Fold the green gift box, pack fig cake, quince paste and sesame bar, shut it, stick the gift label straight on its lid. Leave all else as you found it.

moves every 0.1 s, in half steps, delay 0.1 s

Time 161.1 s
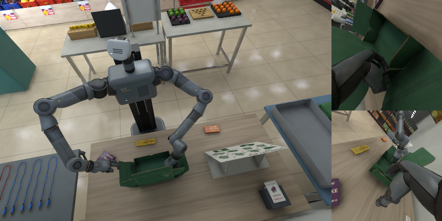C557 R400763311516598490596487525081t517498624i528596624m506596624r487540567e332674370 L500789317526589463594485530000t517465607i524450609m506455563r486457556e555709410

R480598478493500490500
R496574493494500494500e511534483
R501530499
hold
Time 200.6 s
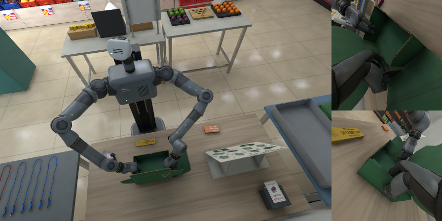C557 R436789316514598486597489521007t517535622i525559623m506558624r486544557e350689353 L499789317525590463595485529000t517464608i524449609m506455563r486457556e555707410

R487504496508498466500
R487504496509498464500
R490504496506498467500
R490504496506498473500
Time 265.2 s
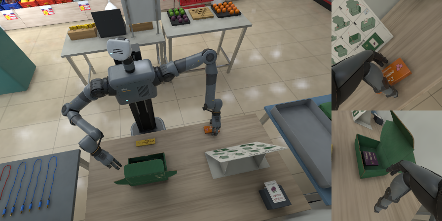C557 R403762324500600500581500441096t516487622i529606624m506607625r487540567e325728403 L582795397500600500492500600086t517505624i528402625m506402624r487460566e561671463

hold
L500500500
L500506500
L500510500
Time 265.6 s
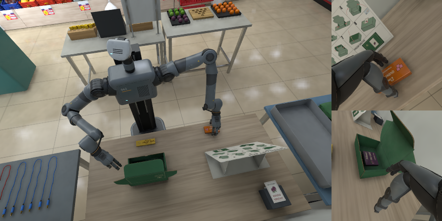C557 R403762324500600500581500441096t516487622i529606624m506607625r487540567e325728403 L582795397500600500491500600086t517505624i528402625m506402624r487460566e561671463

L500510500
L500510500
L500512500
L500512500
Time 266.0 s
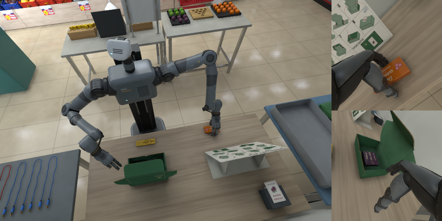C557 R403762324500600500581500441096t516487622i529606624m506607625r487540567e325728403 L582797397500600500491500600086t517505624i528402625m506402624r487460566e562673463

L500498503
hold
hold
hold
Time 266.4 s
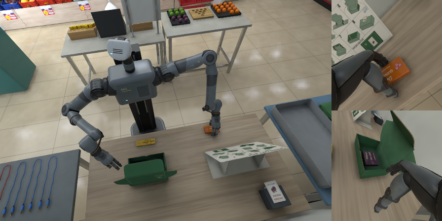C557 R404762324500600500581500441096t516487622i529606624m506607625r487540567e325728403 L582797397500600500491500600086t517505624i528402625m506402624r487460566e562673463

hold
hold
Lt500496500i500503500m500505500
Lt500495500i500504500
Lt500496500i500504500m500505500
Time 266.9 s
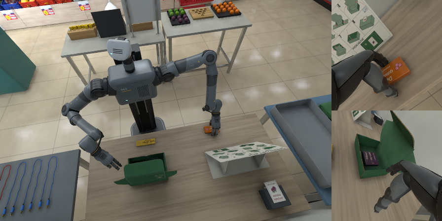C557 R403762324500600500581500441096t516487622i529606624m506607625r487540567e325728403 L582797397500600500491500600082t517502624i528404625m506404624r487460566e562673463

Lt500496500i500504500m500505500
Lt500496500i500504500m500505500
Lt500496500i500504500m500505500
L500498500t500496500i500504500m500505500
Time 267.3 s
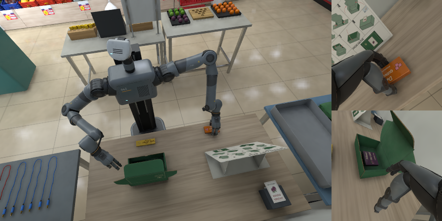C557 R403762324500600500581500441096t516487622i529606624m506607625r487540567e325728403 L582797397500600500491500600071t517497624i528409625m506410624r487460566e562673463

Lt500496500i500504500m500505500
Lt500496500i500504500m500505500
Lt500496500i500504500m500505500
Lt500496500i500504500m500505500
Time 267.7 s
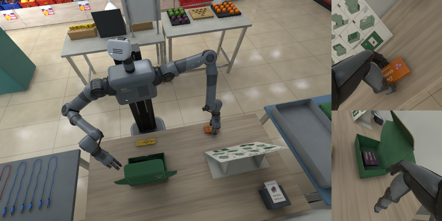C557 R403762324500600500581500441096t516487622i529606624m506607625r487540567e325728403 L582797397500600500491500600061t517493624i527414625m506417624r487460566e562673463

L500498500t500496500i500504500m500500501
L501488501t500501500i500504500m500499500
L501476501i500504500
L499458501t500497500i500501500m500502500
